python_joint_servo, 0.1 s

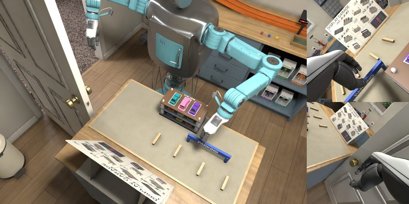R joints 126 67 -93 119 92 -71 29, 472 -250 1111, 0 0 -100, 90 43 0, 10, tips 15 29 124, 15 65 125, 7 43 74. L joints 110 88 -98 102 84 -56 12, 495 473 989, -1 -1 -100, -100 8 1, 26, tips 15 -27 124, 21 -68 126, 4 -68 125. Torso joints 269. Base. Camera 1044 565 1910, -48 -35 -81, -62 79 2
right.servo_j([2.191, 1.177, -1.618, 2.075, 1.613, -1.241, 0.500])
right.gripper.move(0.010)
right.move_thumb(0.015, 0.029, 0.124)
right.move_index(0.015, 0.065, 0.125)
right.move_middle(0.007, 0.043, 0.074)
left.servo_j([1.919, 1.530, -1.713, 1.789, 1.468, -0.986, 0.216])
left.gripper.move(0.026)
left.move_thumb(0.015, -0.027, 0.124)
left.move_index(0.021, -0.068, 0.126)
left.move_middle(0.004, -0.068, 0.125)
torso.move(0.269)
base.move(0.000, 0.000, 0.000)

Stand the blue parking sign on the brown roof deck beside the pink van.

right.move_index(0.016, 0.064, 0.125)
right.move_middle(0.006, 0.043, 0.074)
left.servo_j([1.871, 1.516, -1.737, 1.749, 1.352, -0.936, 0.373])
left.move_index(0.021, -0.068, 0.125)
